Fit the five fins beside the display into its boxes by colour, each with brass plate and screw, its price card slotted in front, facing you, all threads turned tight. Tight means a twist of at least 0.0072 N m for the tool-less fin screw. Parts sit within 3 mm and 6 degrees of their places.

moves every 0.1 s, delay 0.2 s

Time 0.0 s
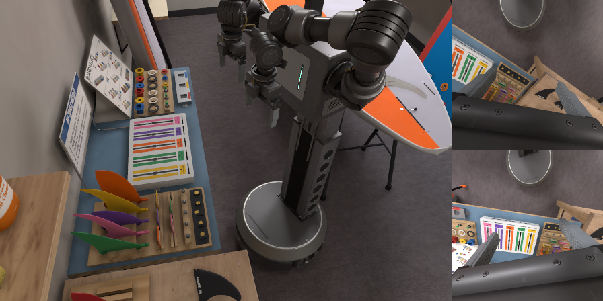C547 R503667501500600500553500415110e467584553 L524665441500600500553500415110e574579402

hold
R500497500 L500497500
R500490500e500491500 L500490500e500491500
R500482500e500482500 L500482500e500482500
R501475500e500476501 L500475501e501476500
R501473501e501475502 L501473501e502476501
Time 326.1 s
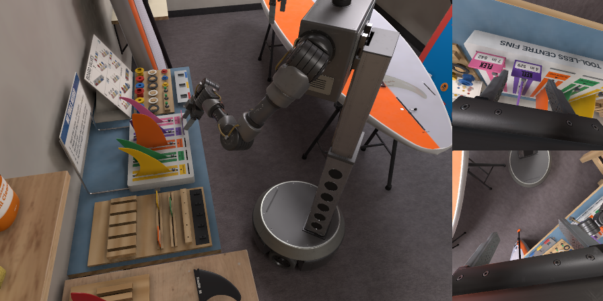C547 R550651577500600500454500411110e578568635 L449754534445583491516500401070e507717469

L510487446
L509490443499499501500
L509494441e537510468
L508496442
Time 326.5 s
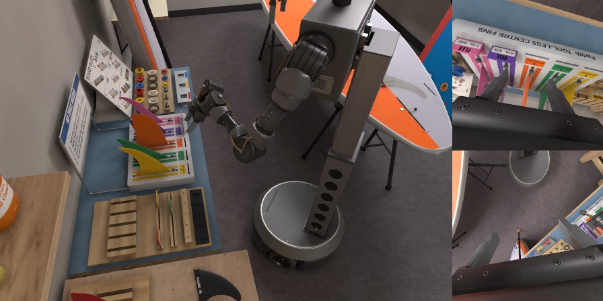C547 R550651577500600500454500411110e578568635 L454747514445583491516500401070e523724458

L508499442
L507500443
L506501443
L506500442
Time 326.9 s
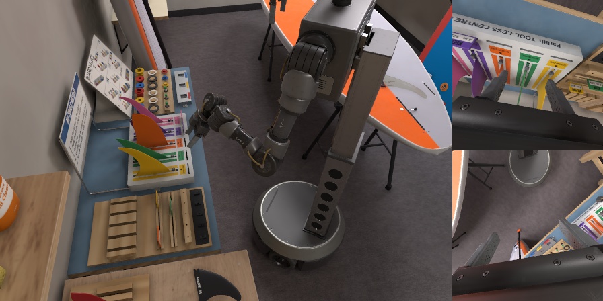C547 R550651577500600500454500411110e578568635 L457746493445583491517500401070e535727450

L505500442
L504500442500500501500
L500501442
L496504442
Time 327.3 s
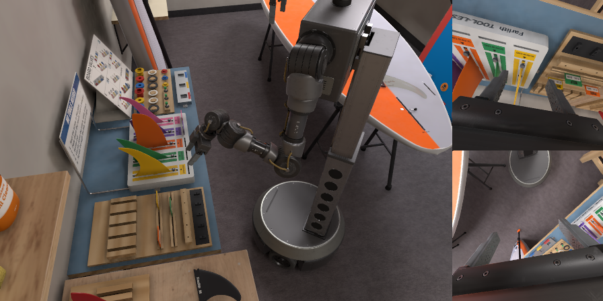C547 R550651577500600500454500411110e578568635 L459746467444583491516501401070e558732459

L491507443499499500500
L486509444
L482509444
L481509444
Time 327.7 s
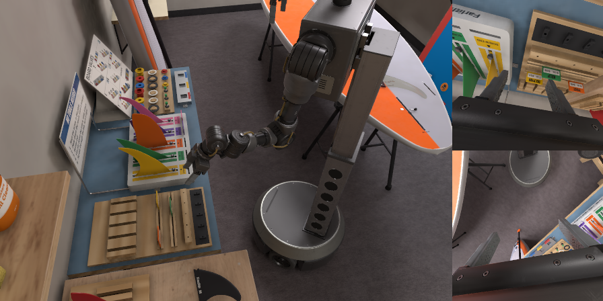C547 R550651578500600500454500411110e578568635 L457749447444583491516501401070e551731487

L481509445
L480509447
L480509448
L480509448
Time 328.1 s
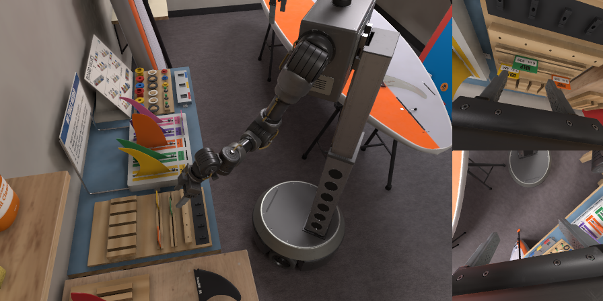C547 R550651577500600500454500411110e578568635 L449753425444583491517500401070e531727486

L481508450
L483508455
L488505467
L492503481
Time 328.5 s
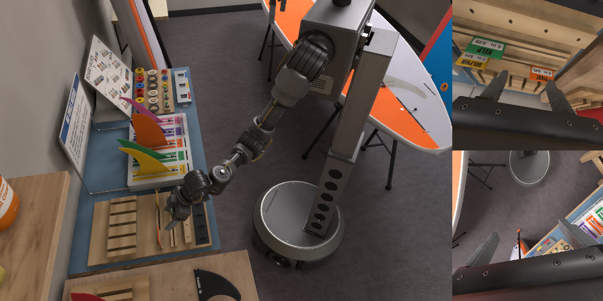C547 R550651577500600500454500411110e578568635 L441757404444583491517500401070e521724469

L496500492
hold
hold
hold
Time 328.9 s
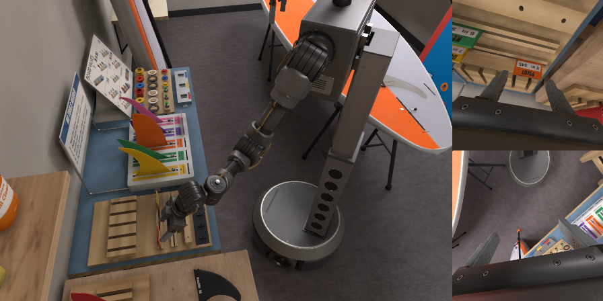C547 R550651577500600500454500411110e578568635 L439759396444583491517500401070e518722459

hold
L496510500
L492519499
L491521498
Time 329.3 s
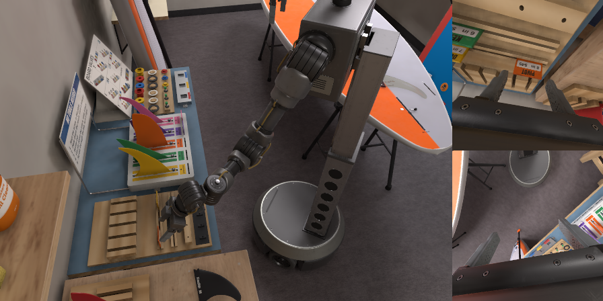C547 R550651577500600500454500411110e578568635 L439759397444582490517500401070e518722459

L493517498
L497510499
hold
hold
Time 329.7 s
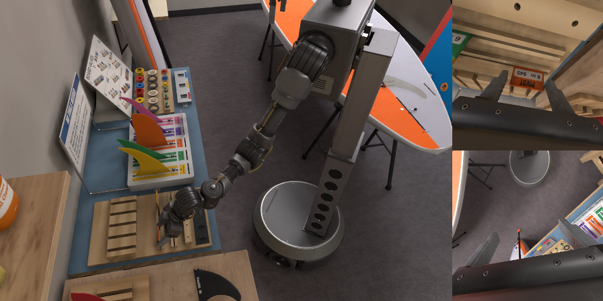C547 R550651577500600500454500411110e578568635 L435767396444583491517500401070e520722455

hold
hold
L499500500500500500496
hold
hold
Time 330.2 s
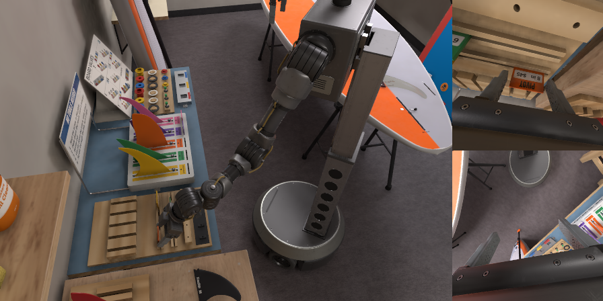C547 R550651577500600500454500411110e578568635 L435767396444583490517500401070e520722455

L501500500500500500496
hold
L501499500500500500496
L500499500
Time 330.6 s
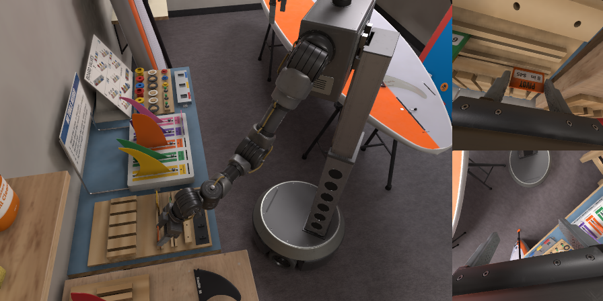C547 R550651577500600500454500411110e578568635 L435767396444583490517500401062e520722455

L500500500500500500496
hold
L500500500
hold
hold
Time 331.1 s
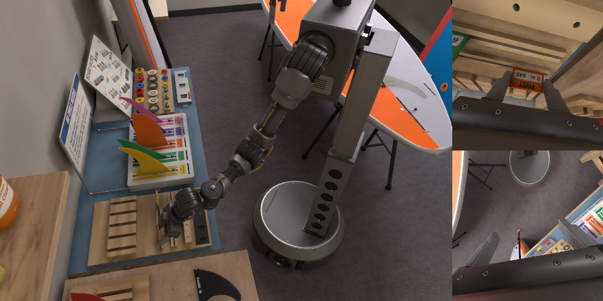C547 R550651577500600500454500411110e578568635 L435767396444583490517500401059e520722455

L500488500
L500476500
L500465501
L502463504
L506471517
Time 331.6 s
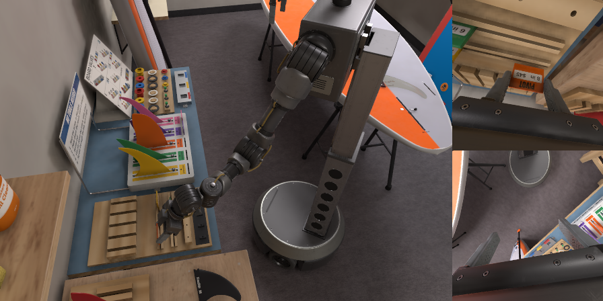C547 R550651577500600500454500411110e578568635 L435761396444583490517500401059e519722456

L512485531
L516496545
L519499552
L520500555
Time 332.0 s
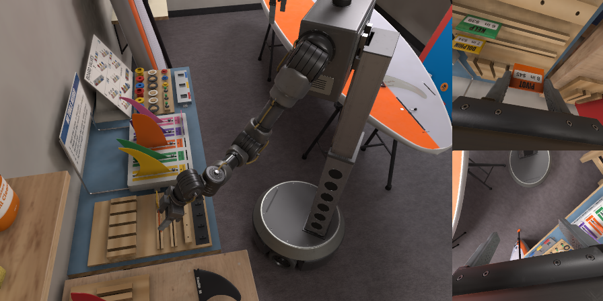C547 R550651577500600500454500411110e578568635 L439751404444583490517500401059e517722464

L521501555500500499500
L521501554
L520501554
L519500554
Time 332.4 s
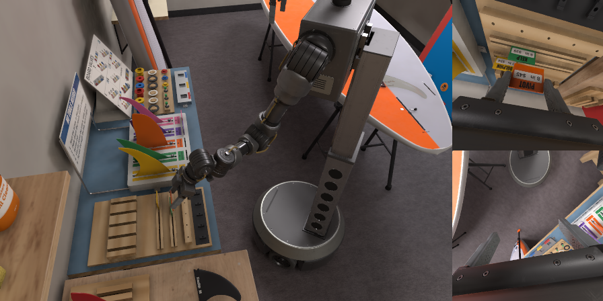C547 R550651577500600500454500411110e578568635 L448751429445583490517499402059e534728482

L517500554
L512500554501501500500
L507501554
L501503556
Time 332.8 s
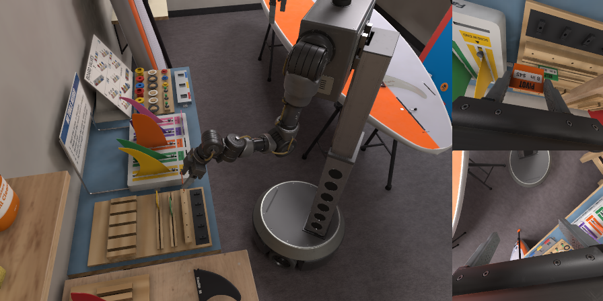C547 R550651577500600500454500411110e578568635 L455751449445583490518499402059e551732479

L497505557501501500500
L493506558e454480445
L491506559e445484477
L489505559e444488498
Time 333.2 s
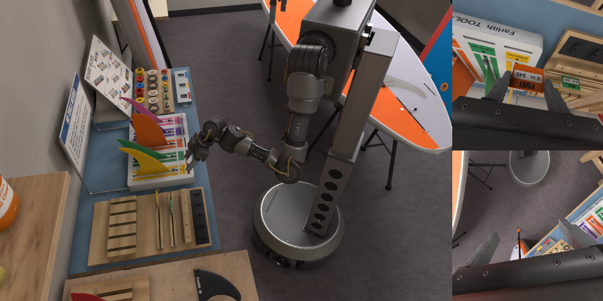C547 R550651577500600500454500411110e578568635 L456752471445583490517500401059e554728443

L489504558e448491514
L488503555e454493523
L488503552e459494529
L491506543e469496527
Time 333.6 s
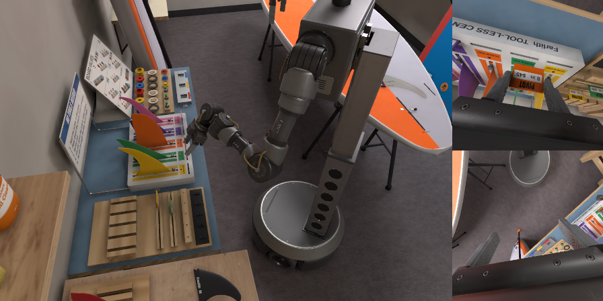C547 R550651577500600500454500411110e578568635 L453754495445583491517500401059e532722437

L493508534e477496522
L495510523e485497516
L496509517e490497512
L498506509e495499507
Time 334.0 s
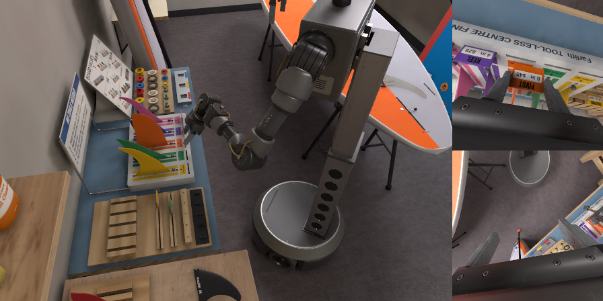C547 R550651577500600500454500411110e578568634 L450757511445583491517500401059e518719448

Le498500503
L500500500
hold
hold
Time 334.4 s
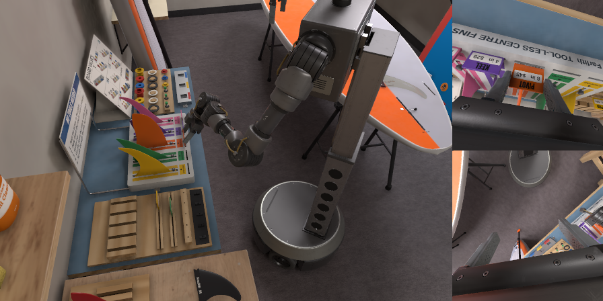C547 R550651577500600500454500411110e578568635 L449759515445583491517500401059e515719451

hold
L501501500
L502502500
L501503500
L500504500
L500505500
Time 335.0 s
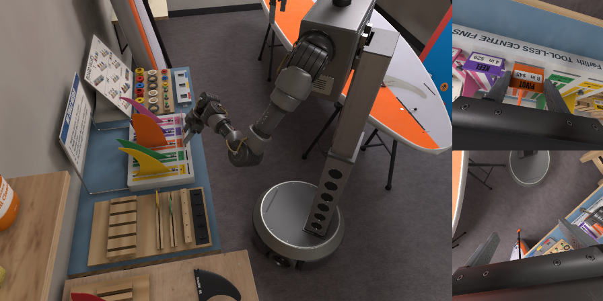C547 R550651577500600500454500411110e578568635 L449759515445583491517500401059e515719451

L500506500
L500506500
L500506500
hold
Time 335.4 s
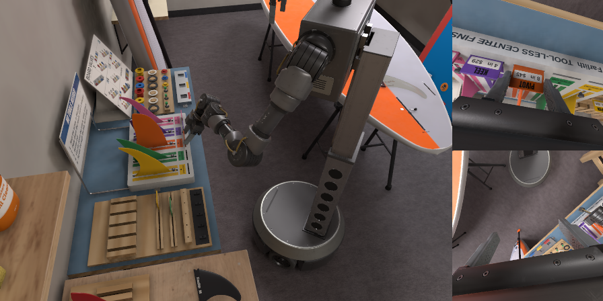C547 R550651577500600500454500411110e578568635 L449761515445583491517500401059e514718450

hold
hold
L501500500500500500510
L501500500500500500507
hold
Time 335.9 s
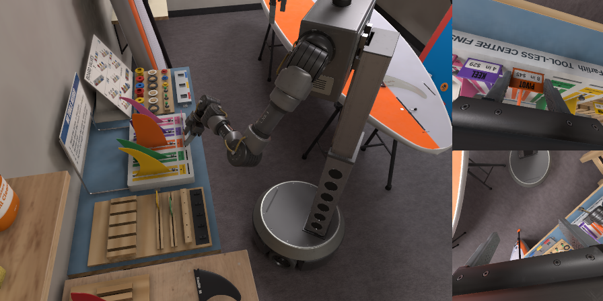C547 R550651577500600500454500411110e578568635 L449763515445583491517500401059e514718450

hold
hold
hold
hold
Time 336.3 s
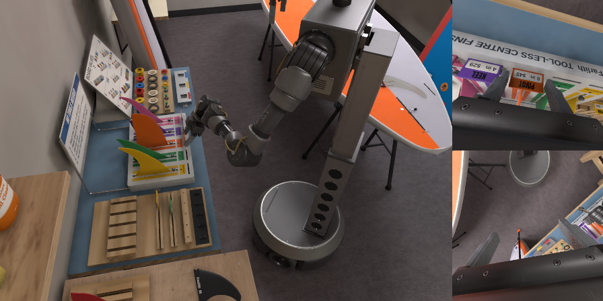C547 R550651577500600500454500411110e578568635 L449763515445583491517500401066e514718450

hold
L504489501
L508478501500500500504
L511472497
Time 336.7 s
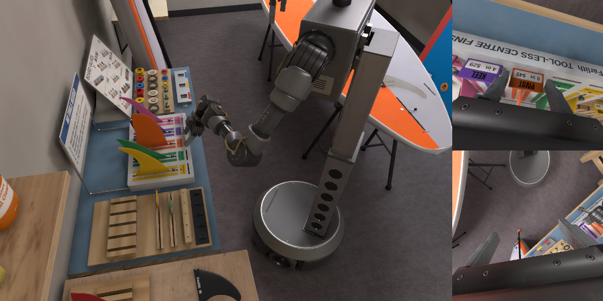C547 R550651577500600500454500411110e578568635 L449763515445583491517500401066e514718450

L512474489
L510483471
L507494453499500501500
L505500442
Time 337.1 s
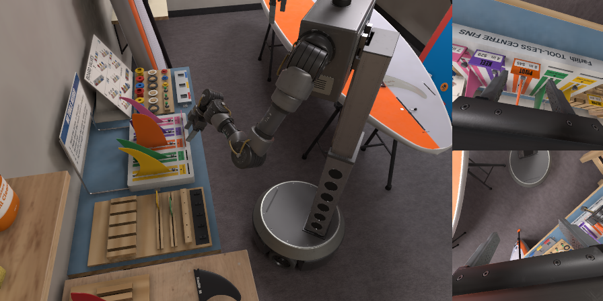C547 R550651577500600500454500411110e578568635 L453753513445583491517501401070e518720450

L505501439
L506501439
L506500441
L504500441
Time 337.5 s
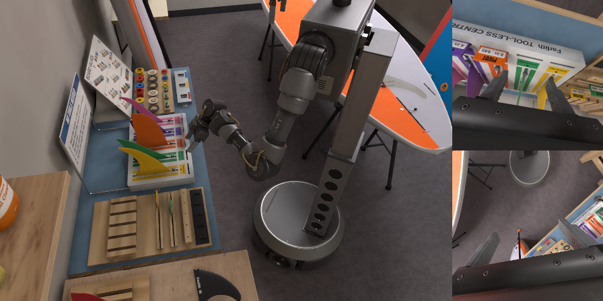C547 R550651577500600500454500411110e578568635 L456752492445583491516500401070e533722437

L502501440
L498502439499499501500
L494504440
L488507442e477505579
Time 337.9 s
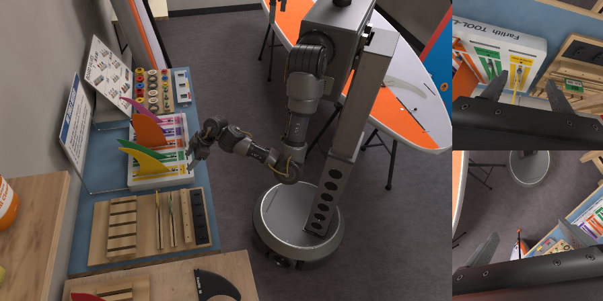C547 R550651577500600500454500411110e578568635 L457753465445583491516500401070e560731454

L484511445e459498554
L480511448
L480509452
L484506463500500500500
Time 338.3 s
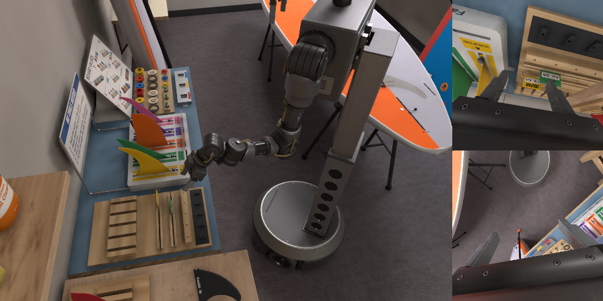C547 R550651577500600500454500411110e578568635 L453755445444582491516500401070e551732478

L489504476
L495501490
hold
hold
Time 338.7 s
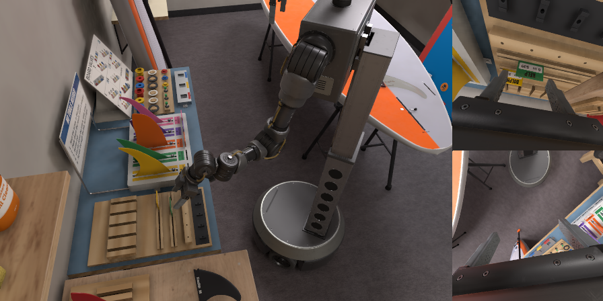C547 R550651577500600500454500411110e578568635 L447759429444583491516500401070e539730474

L500500501
hold
hold
hold
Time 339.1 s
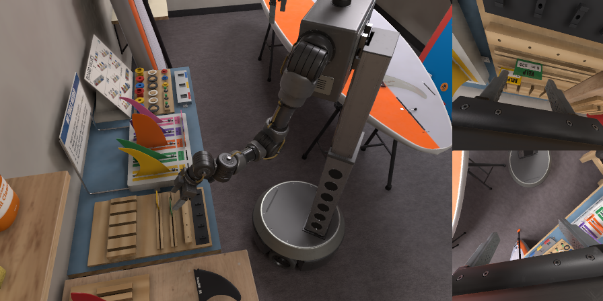C547 R550651577500600500454500411110e578568635 L446759429444583490517500401070e538730474

L495509499
L491518498
L491522497
L493519498
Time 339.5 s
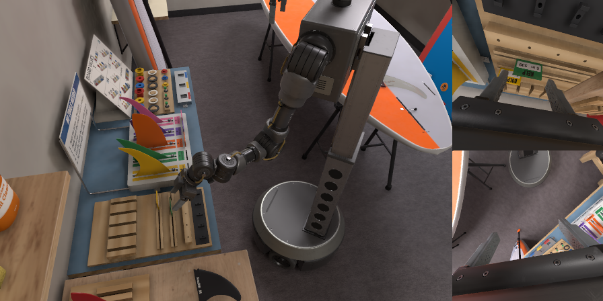C547 R550651577500600500454500411110e578568635 L445760428444582491517500401070e539731472

L496511499
hold
hold
L500499500
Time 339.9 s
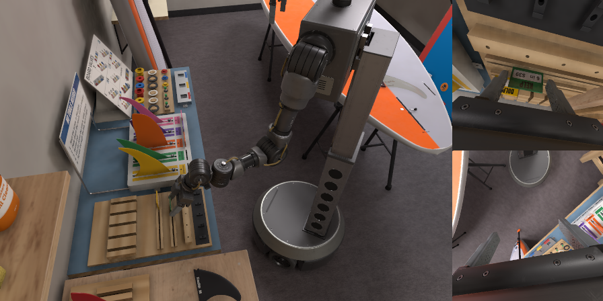C547 R550651577500600500454500411110e578568635 L442767427444583491517500401070e541731466

hold
L500500499500500500496
hold
hold
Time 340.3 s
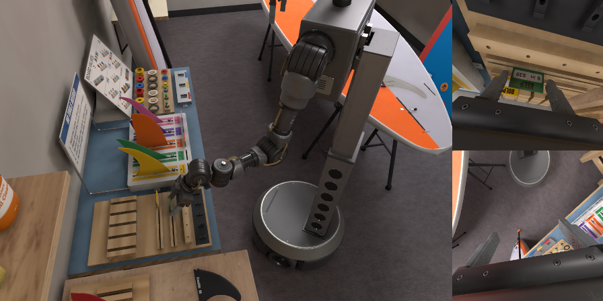C547 R550651577500600500454500411110e578568635 L442767427444583491517500401070e541731466

L500500501500500500496
hold
L500500500500500500496
hold
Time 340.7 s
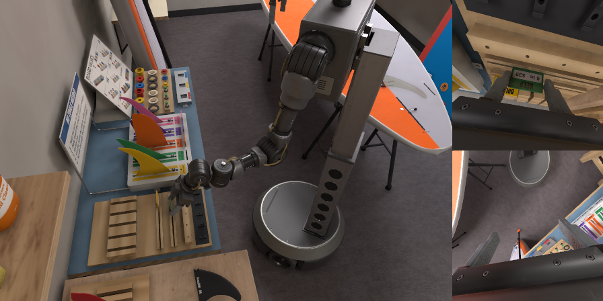C547 R550651577500600500454500411110e578568635 L442767427444583491517500401062e541731466

L500500500500500500496
L500500500
hold
hold
hold
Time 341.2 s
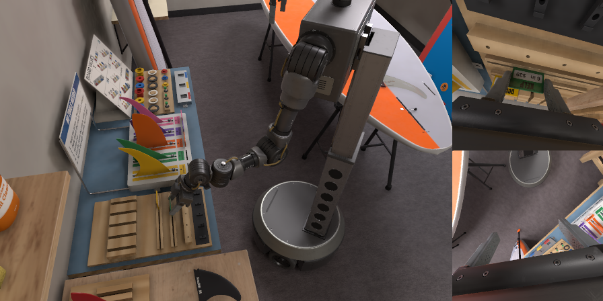C547 R550651577500600500454500411110e578568635 L442767427444583491517500401059e541731466

L500489500
L500478500
L499466501
L501462503
L507470514
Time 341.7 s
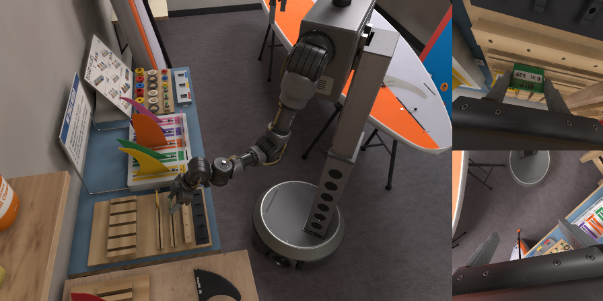C547 R550651577500600500454500411110e578568635 L442763427444582491517500401059e539731468

L514484526
L521494538
L525498545
L525500550
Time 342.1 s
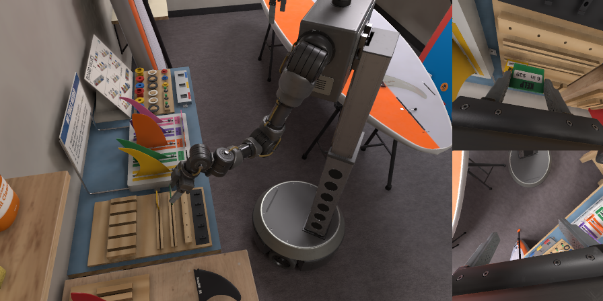C547 R550651577500600500454500411110e578568635 L445752433444583490517500401059e535730477

L520500551
L512502553
L506505554
L500508556
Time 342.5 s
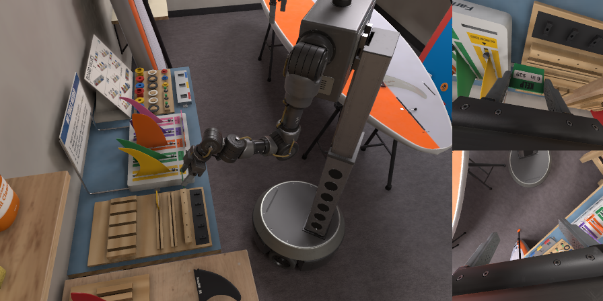C547 R550651577500600500454500411110e578568635 L454750452444582490517499401059e555733471

L495509557
L492509555501501499500
L491508551
L492508543
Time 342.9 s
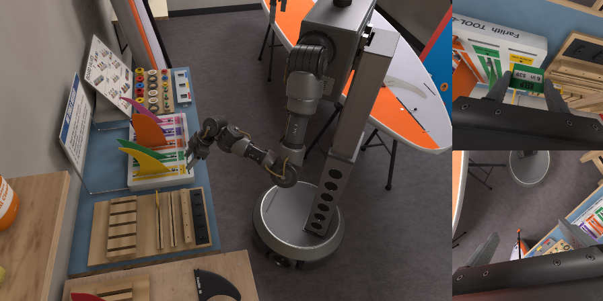C547 R550651577500600500454500411110e578568635 L456753476444582490517499401059e542723433

L494509531500500500500
L496510521
L497509514
L498505508
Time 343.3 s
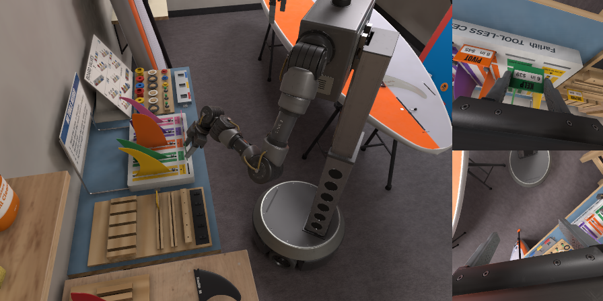C547 R550651578500600500454500411110e578568635 L453756491445583490517500401059e530720435

hold
hold
hold
hold
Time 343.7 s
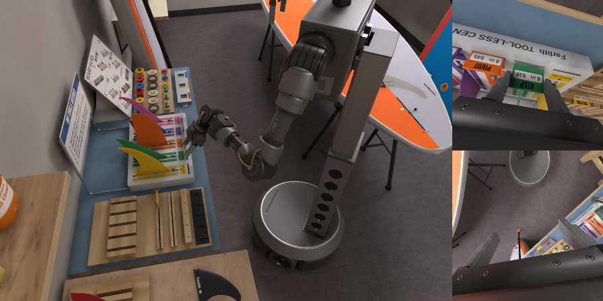C547 R550651577500600500454500411110e578568635 L452759495445583491517500401059e526719436

hold
hold
hold
hold
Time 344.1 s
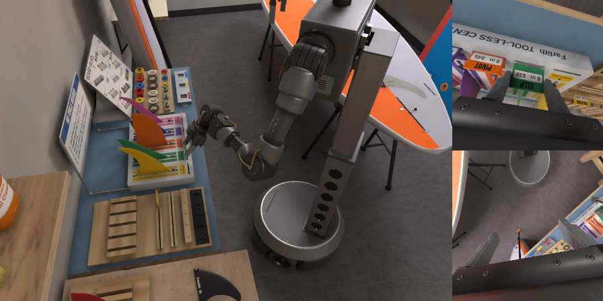C547 R550651577500600500454500411110e578568635 L452759495445583491517500401059e526719436

L500501500
L501502500
L501504499
L500505499
L500506500
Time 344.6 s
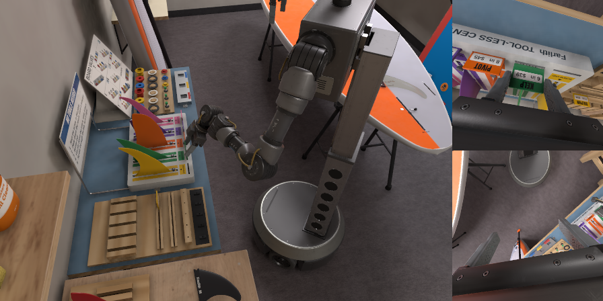C547 R550651577500600500454500411110e578568635 L452759495445583491517500401059e526719436

L500506501
L500505500
L501505500
L501505500
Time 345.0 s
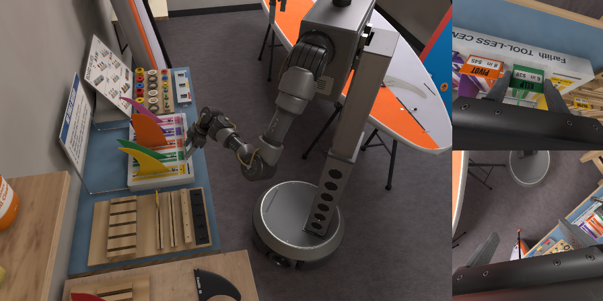C547 R550651577500600500454500411110e578568635 L452762495445583491517500401059e525719435

hold
hold
hold
L500500500500500500510
